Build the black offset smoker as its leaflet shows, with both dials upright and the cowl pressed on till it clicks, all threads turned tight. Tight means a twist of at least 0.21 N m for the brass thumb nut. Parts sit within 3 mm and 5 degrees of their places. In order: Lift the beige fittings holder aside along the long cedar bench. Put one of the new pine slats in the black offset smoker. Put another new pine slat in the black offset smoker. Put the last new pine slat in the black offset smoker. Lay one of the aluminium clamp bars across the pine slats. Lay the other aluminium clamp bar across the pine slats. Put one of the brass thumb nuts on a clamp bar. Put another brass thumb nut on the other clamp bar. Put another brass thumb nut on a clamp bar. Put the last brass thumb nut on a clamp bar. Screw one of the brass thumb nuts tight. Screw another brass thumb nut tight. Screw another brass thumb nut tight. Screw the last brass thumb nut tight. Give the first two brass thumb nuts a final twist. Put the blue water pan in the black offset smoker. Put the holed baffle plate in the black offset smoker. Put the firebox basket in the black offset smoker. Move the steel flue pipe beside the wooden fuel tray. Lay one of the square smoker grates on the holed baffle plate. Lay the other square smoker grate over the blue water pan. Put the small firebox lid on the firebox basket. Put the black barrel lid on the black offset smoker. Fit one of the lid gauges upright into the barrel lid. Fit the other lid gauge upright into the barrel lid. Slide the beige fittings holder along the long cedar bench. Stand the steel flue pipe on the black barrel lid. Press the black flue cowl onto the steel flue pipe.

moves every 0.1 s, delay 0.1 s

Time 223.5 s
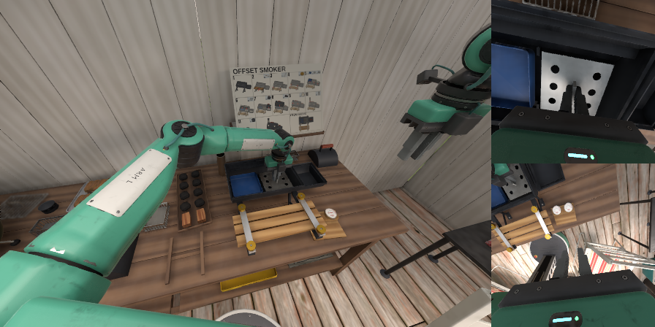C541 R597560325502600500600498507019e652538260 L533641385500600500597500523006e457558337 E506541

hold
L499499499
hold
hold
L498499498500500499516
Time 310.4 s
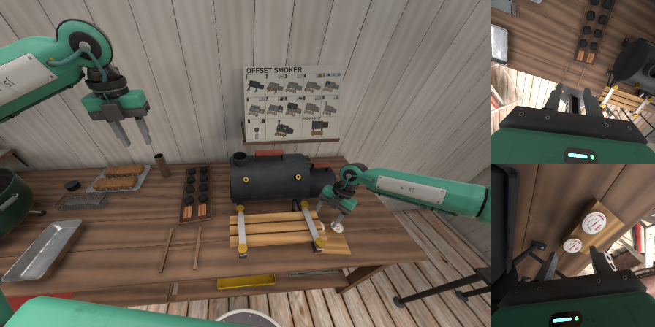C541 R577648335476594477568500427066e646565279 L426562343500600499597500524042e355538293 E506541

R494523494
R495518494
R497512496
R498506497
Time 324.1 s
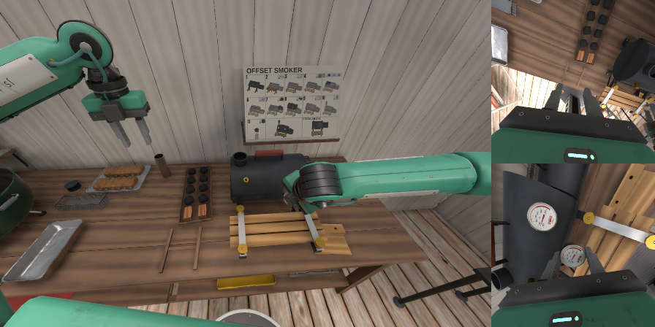C541 R535609335500586550554543427048e627550302 L426562343500600499597500524042e355538293 E506541

R453473500511499501500e453484529
R454474499511499502500e452486525
R456475499510498502500e455486520
R464479499508498502500
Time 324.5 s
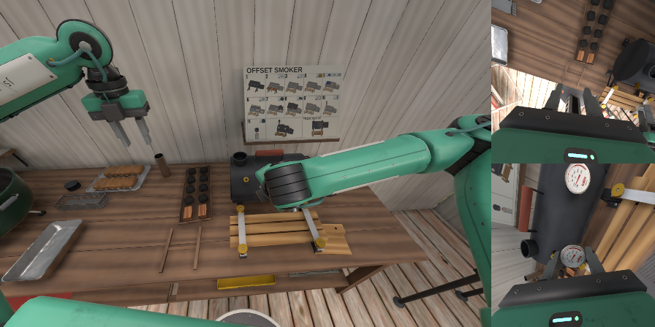C541 R515597335498577564554555436048e606543314 L426562343500600499597500524042e355538292 E506541

R474484499506499501500
R487491499504500501500
hold
hold
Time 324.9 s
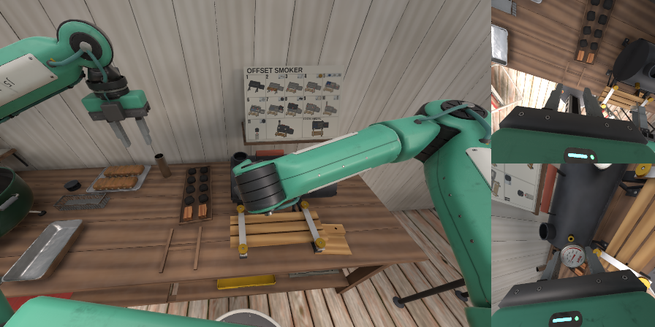C541 R503591336496571571554561442048e594539319 L426562343500600499597500524042e355538293 E506541

hold
hold
hold
R500505507
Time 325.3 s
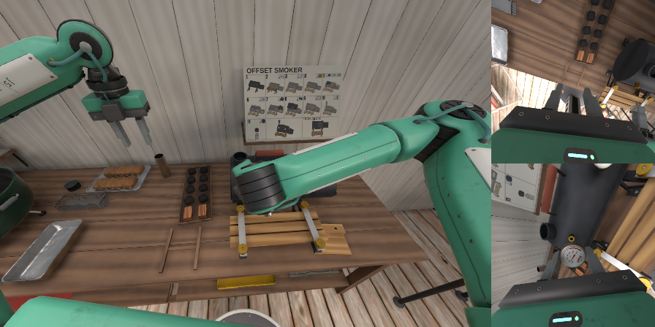C541 R503591336495570571554561443048e594539319 L426562343500600499597500524042e355538293 E506541

R500511516501500499500
R500516521
R500518521501500499500
R500515516
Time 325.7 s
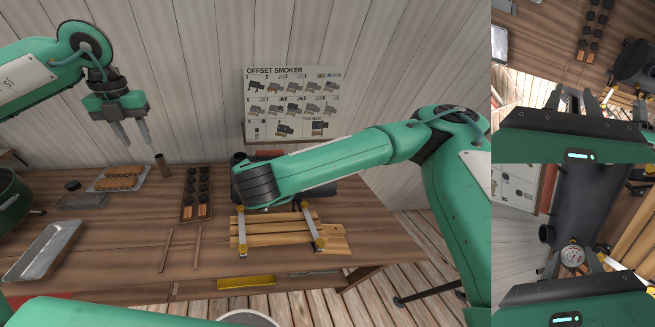C541 R502595342496570571555561443048e594542319 L426562343500600499597500524042e355538293 E506541

R500510509
R501504504
hold
hold
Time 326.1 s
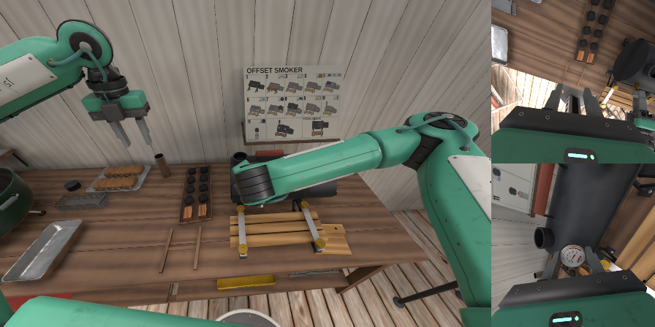C541 R502600347497570572555561443048e594545320 L426562343500600499597500524042e355538292 E506541

hold
R500500499
R500501501
R500503502
R500503503
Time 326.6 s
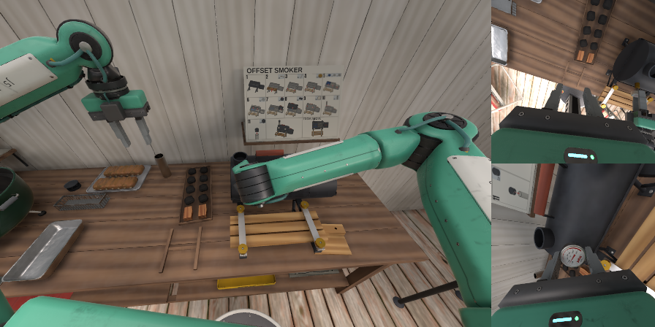C541 R502601348497570572555561443048e594546320 L426562343500600499597500524042e355538292 E506541

R500503503
R501503503
R501503503
R501503503
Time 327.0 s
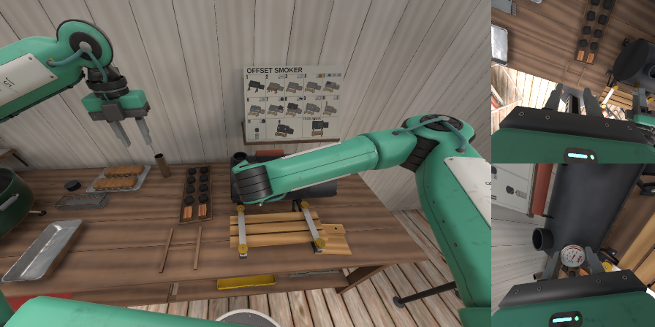C541 R502603349497570572555561443048e594547320 L426562343500600499597500524042e355538292 E506541

R501503503
R500503503
R501502502
R501500500
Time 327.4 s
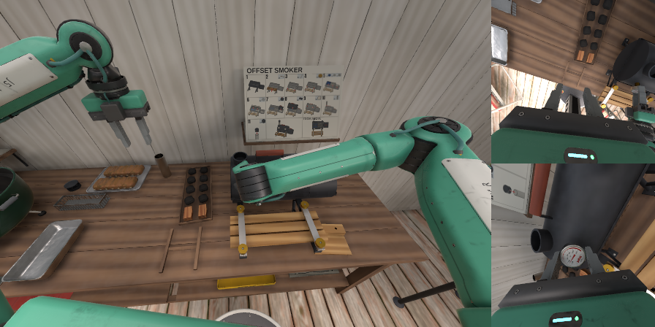C541 R502604351497570572555561443048e594548320 L426562343500600499597500524042e355538292 E506541

hold
hold
R501500499500500500514
hold
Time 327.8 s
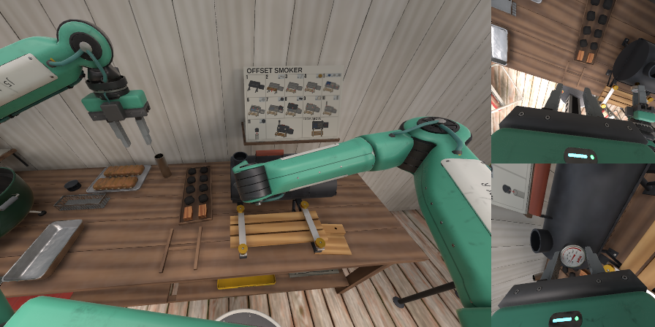C541 R502604351497570572555561443048e594548320 L426562343500600499597500524042e355538293 E506541

hold
R501499499
R501497496
R504489487499500501500
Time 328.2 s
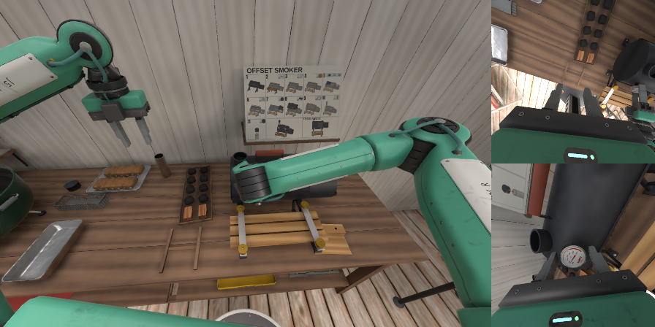C541 R502605351497570572555561443062e594548320 L426562343500600499597500524042e355538292 E506541

R510484478497501501500
R524492472492502503500
R538505470488503506494
R546514473486504507500
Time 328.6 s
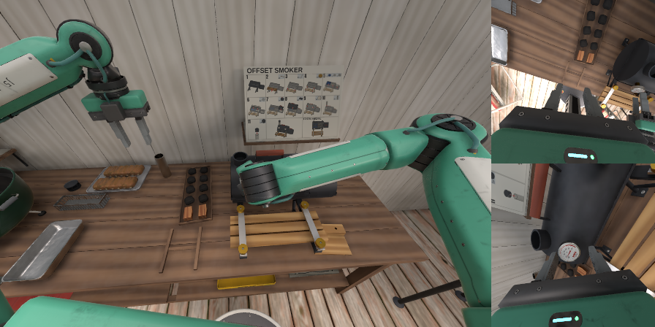C541 R507601344496574568553559439062e599546318 L426562343500600499597500524042e355538293 E506541

R547519476485505507500
R546521478485504508500e556515463
R545521479486504509500
R546520481487504509500
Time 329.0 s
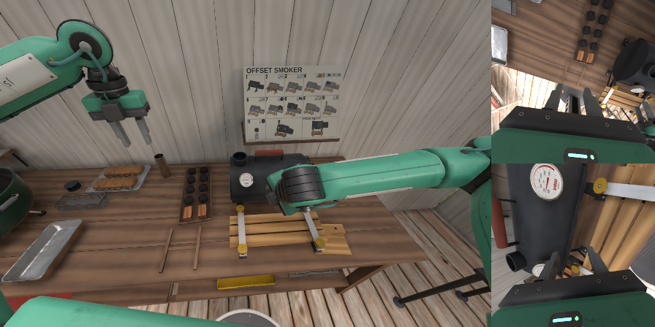C541 R525608333490586551543550424056e622552305 L426562343500600499597500524042e355538292 E506541

R547519484487504509500
R548519489487504510500
R549518494487504510500e540508440
R549517500488504510500e530505445
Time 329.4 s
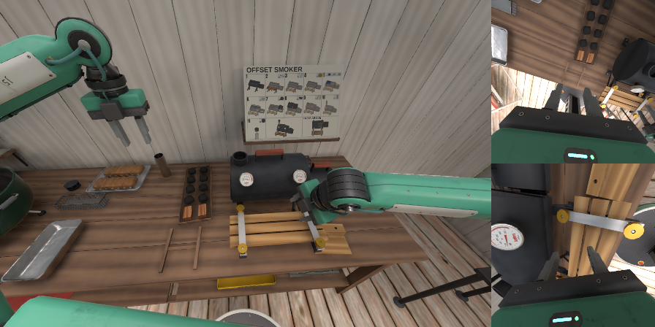C541 R545617326480592534531539414056e645559282 L426561343500600499597500524042e355538293 E506541

R548516505488505511500e523505451
R547516507489505511500e518505457
R547515509489504512500e512503466
R547514510490504512500
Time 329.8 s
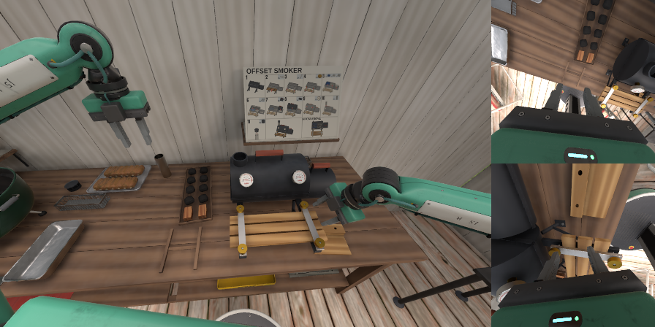C541 R566625328466592519520527406056e656562259 L425562343500600499597500524042e355538293 E506541

R547514510490504512500
R547515509490504512500
R546517508491504513500
R545519508492504513500
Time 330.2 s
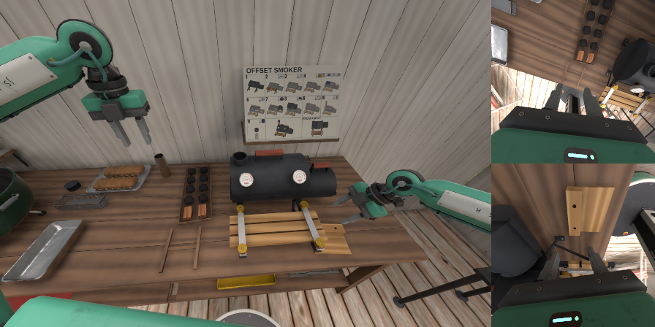C541 R586631332450586508510515402056e658563249 L425562343500600499597500524042e355538293 E506541

R542524506492504513500
R536529503493504514500
R530532500494504513500
R522528499495503510500
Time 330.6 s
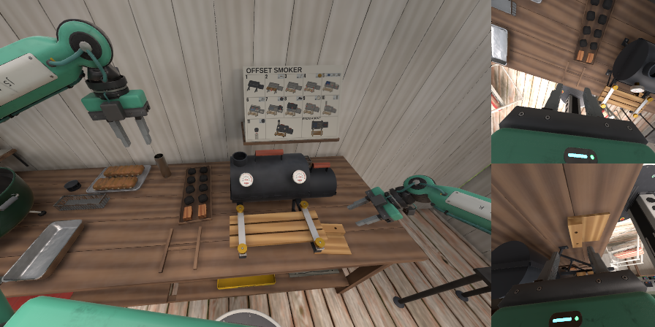C541 R604642335433574502502504400056e658568248 L425562343500600499597500524042e355538293 E506541

R514521498496502507500e496509510
R506510499498501504500
R502502499
hold
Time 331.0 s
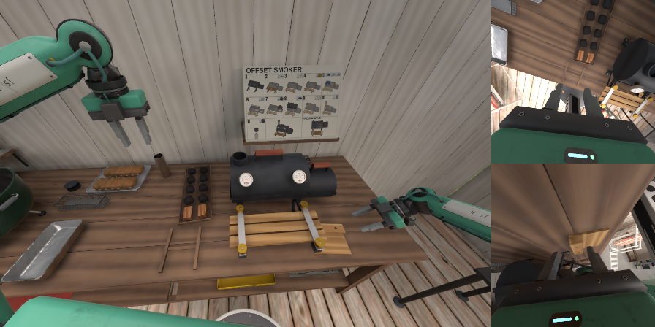C541 R611651334425566500499498400056e657572252 L425562343500600499597501524042e354538293 E506541

hold
hold
hold
R499499500
R498499500
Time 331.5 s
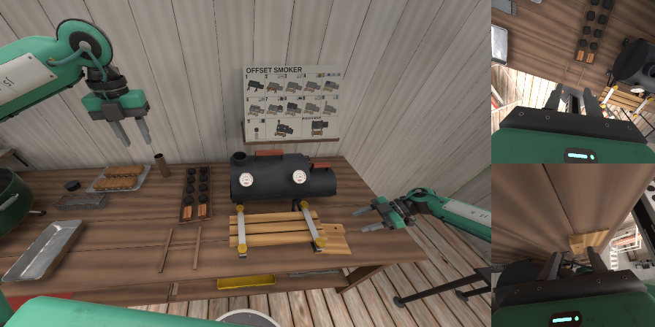C541 R611651334425566500499498400056e657573252 L425561343500600499597500524042e355538293 E506541

hold
hold
R498500499
R489507495501500500500
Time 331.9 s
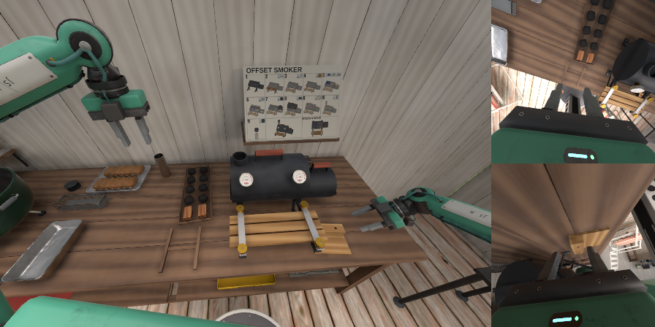C541 R611651335425566500499499400056e657573252 L425561343500600499597500524042e355538293 E506541

R479514492501500501500
R473519492
R472520495
R478517497
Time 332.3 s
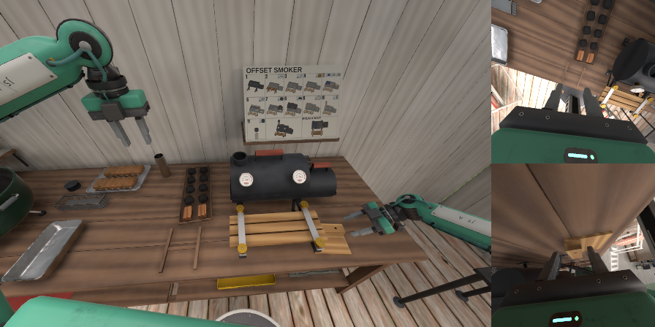C541 R602658332424565500499499400056e656575252 L425561343500600499597500524042e355538293 E506541

R485511498501501500500
R492505499
hold
hold
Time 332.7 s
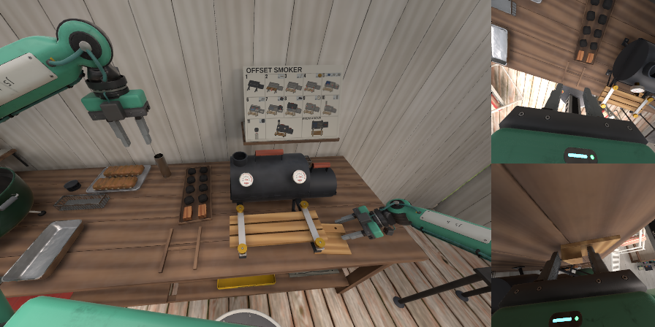C541 R597662332424565502498500400056e655578254 L426561343500600499597500524042e355538293 E506541

R500499499500500500460
R500499499500500500460
R500499499500500500460
R500499499500500500463
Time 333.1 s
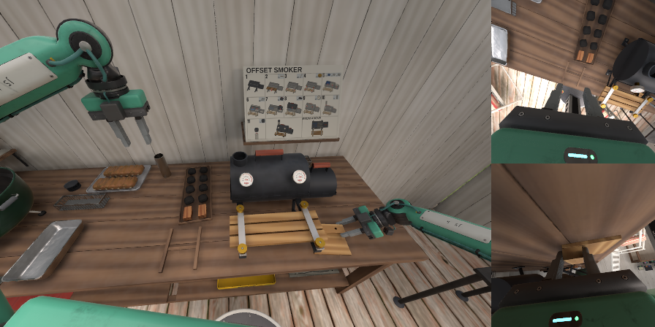C541 R597662332424565502498500400037e655578254 L425561343500600499597500524042e355538293 E506541

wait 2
R488499497
R476499495
R469498494
R468498493e497500509
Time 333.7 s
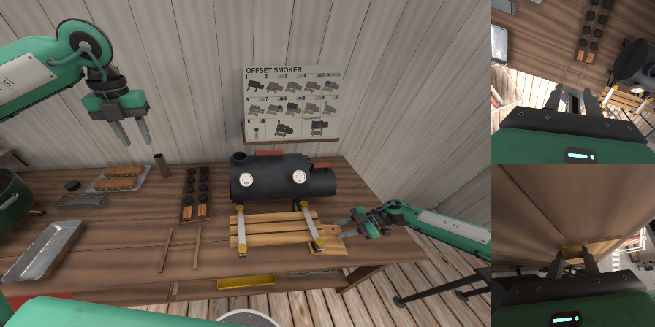C541 R592662331424565502498500400037e655578254 L425561343500600499597501524042e354538293 E506541

R468498493
R468498494
R468499493
R468498493
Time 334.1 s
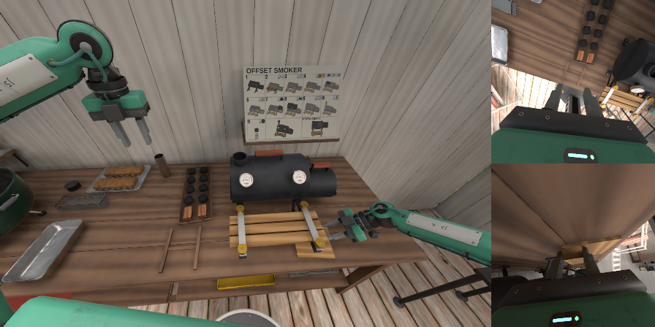C541 R577662329424565502498500400037e654579257 L425562343500600499597501524042e355538293 E506541

R469498493
R468498494500500501500
R468498494
R469499493
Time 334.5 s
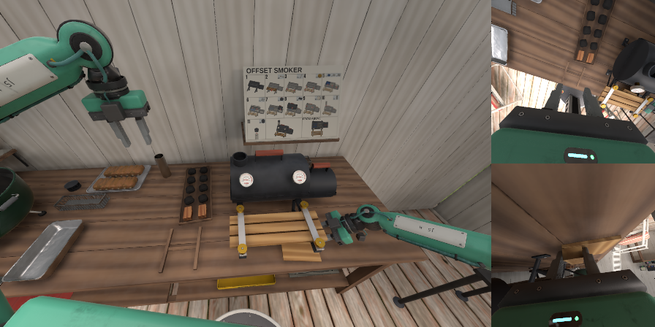C541 R565662327424565502498500400037e653580260 L426562343500600499597500524042e355538293 E506541

R471499493e493501516
R475498494
R485498497
R495499498
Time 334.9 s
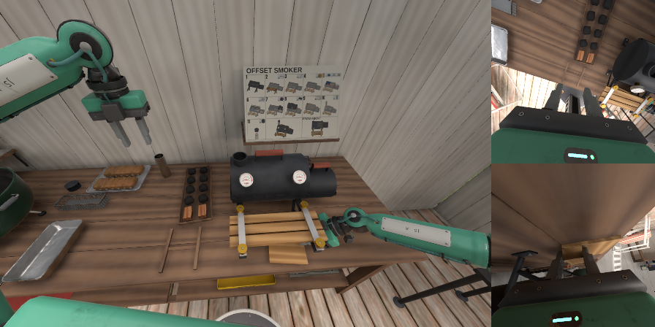C541 R552662324424565502498500400037e650580266 L426562343500600499597500524042e355538293 E506541

hold
hold
hold
R500499499500500500516
hold
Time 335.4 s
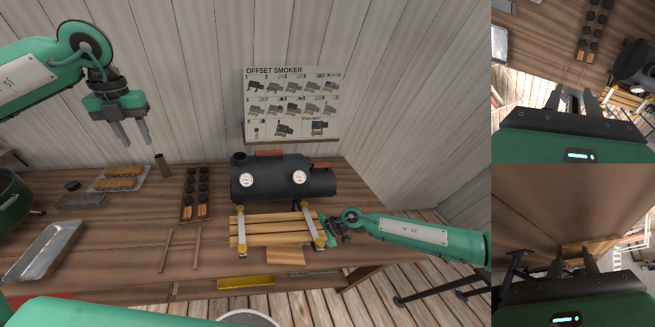C541 R551662324424565502498500400037e650580267 L426562343500600499597500524042e355538293 E506541

hold
hold
R502498500 L499500500500499500530
R512494500 L494508509500496500500
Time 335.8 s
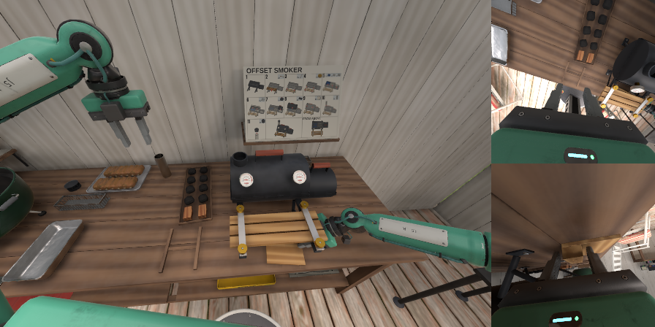C541 R551662324424565502498500400053e650580267 L426562343500600499597500524042e355538293 E506541

R525490500 L489516520500491500500
R539491502500499499500 L484524529500487500500
R547493503500498498500 L481528535500485500500
R547485501500496494500 L479531537501483500500
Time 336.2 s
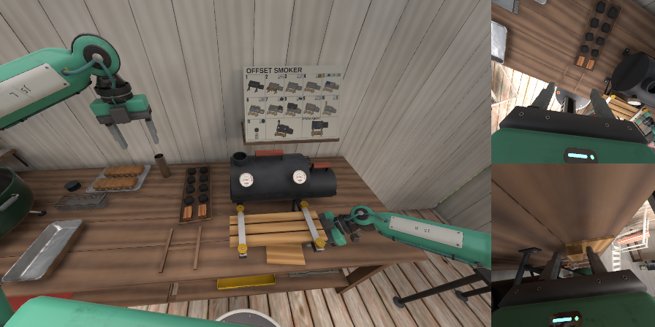C541 R561659325425566501498500400053e653578261 L421568351500600499593501536072e355541294 E506541

R541474500500493490500 L479531537501483500500
R529462499500491488500 L478531537501483500500
R519454498501491488500e504475496 L478531538501483500500
R513450498501491488500 L479531538501483500500
